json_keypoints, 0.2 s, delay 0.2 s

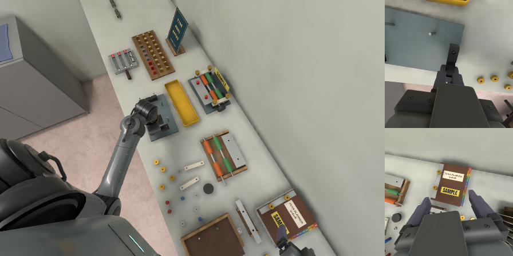R 330 -300 202, 57 0 -82, 0 -100 0, 94. L 319 372 72, 0 0 -100, -44 -90 0, 17. Base. Head 42 69. Camera 202 37 902, 27 24 -93, 66 -75 0
{"right": {"points": [261.7, -299.8, 300.2, 330.4, -243.0, 201.6, 330.4, -357.0, 201.9]}, "left": {"points": [319.5, 371.8, 192.2, 311.2, 355.2, 72.2, 327.7, 388.8, 72.2]}, "base": [0.0, 0.0, 0.000], "head": [0.725, 1.200]}

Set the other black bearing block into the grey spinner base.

{"right": {"points": [261.7, -299.7, 300.2, 330.3, -243.0, 201.6, 330.3, -357.0, 201.9]}, "left": {"points": [319.1, 372.2, 163.7, 314.7, 363.4, 43.7, 323.6, 381.5, 43.8]}}
